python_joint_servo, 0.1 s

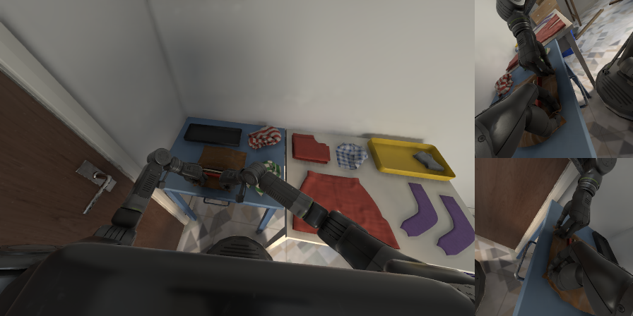R joints 28 12 -60 85 43 -53 -22, 369 78 785, 1 3 -100, 30 95 3, 0, tips 16 45 122, 20 56 125, 2 48 122, -11 43 56, -22 41 51. L joints 10 24 -8 83 63 -84 -80, 386 227 783, 1 -4 -100, -12 99 -4, 10, tips 16 -37 122, 23 -62 124, 6 -64 124, -9 -40 61, -21 -40 55. Torso joints 396. Base. Head 5 55. Camera 61 7 1477, 57 5 -82, 9 -100 0
right.servo_j([0.485, 0.210, -1.040, 1.478, 0.755, -0.928, -0.387])
right.gripper.move(0.000)
right.move_thumb(0.016, 0.045, 0.122)
right.move_index(0.020, 0.056, 0.125)
right.move_middle(0.002, 0.048, 0.122)
right.move_ring(-0.011, 0.043, 0.056)
right.move_little(-0.022, 0.041, 0.051)
left.servo_j([0.182, 0.416, -0.132, 1.457, 1.105, -1.463, -1.405])
left.gripper.move(0.010)
left.move_thumb(0.016, -0.037, 0.122)
left.move_index(0.023, -0.062, 0.124)
left.move_middle(0.006, -0.064, 0.124)
left.move_ring(-0.009, -0.040, 0.061)
left.move_little(-0.021, -0.040, 0.055)
torso.move(0.396)
base.move(0.000, 0.000, 0.000)
head.move(0.087, 0.958)

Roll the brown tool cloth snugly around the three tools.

right.servo_j([0.485, 0.210, -1.041, 1.474, 0.753, -0.928, -0.387])
right.move_thumb(0.019, 0.072, 0.107)
right.move_index(0.020, 0.037, 0.117)
right.move_middle(0.005, 0.039, 0.116)
right.move_little(-0.021, 0.041, 0.052)
left.servo_j([0.181, 0.412, -0.138, 1.449, 1.097, -1.457, -1.408])
left.gripper.move(0.027)
left.move_thumb(0.015, -0.025, 0.124)
left.move_index(0.024, -0.067, 0.126)
left.move_middle(0.006, -0.066, 0.125)
left.move_ring(-0.010, -0.041, 0.066)
left.move_little(-0.021, -0.039, 0.058)
